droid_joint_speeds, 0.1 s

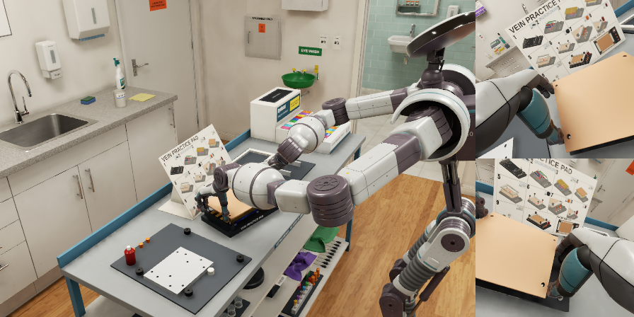R joints 86 5 -92 95 -146 94 -66, 644 240 87, 5 16 -99, 94 -35 -1, 69, tips 17 14 152, 28 103 154, 6 103 155. L joints 74 71 -71 93 74 -42 18, 724 473 88, -1 -9 -100, -99 14 0, 98, tips 15 0 153, 31 -119 154, 9 -117 154. Torso joints 531. Base. Camera -117 1633 1023, 48 -76 -44, -85 -52 -3

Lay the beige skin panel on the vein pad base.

[-0.02, 0.01, -0.02, -0.03, -0.02, -0.04, 0.00, 0.43, 0.000, 0.000, 0.000, 0.000, 0.000, 0.000, 0.000, 0.000, 0.000, -0.04, -0.02, -0.01, -0.01, -0.04, 0.04, 0.03, 0.17, 0.000, 0.000, 0.000, 0.000, 0.000, 0.000, 0.000, 0.000, 0.000, 0.000, 0.000, 0.000, 0.00]
